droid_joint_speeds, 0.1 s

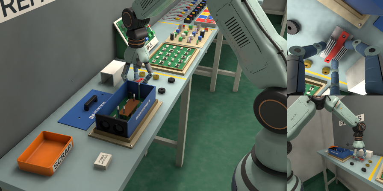R joints 25 26 93 6 51 -28, 460 -215 26, -1 0 -100, 100 -1 -1, 46, tips 0 -29 146, 28 16 146, -27 15 146. Torso joints 148. Base. Camera 48 700 613, 33 -77 -54, -92 -39 0

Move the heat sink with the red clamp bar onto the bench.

[0.00, 0.01, -0.02, 0.00, 0.01, 0.00, 0.67, 0.000, -0.026, 0.004, 0.032, 0.016, 0.005, -0.036, 0.011, 0.005, 0.000, 0.000, 0.000, 0.00]
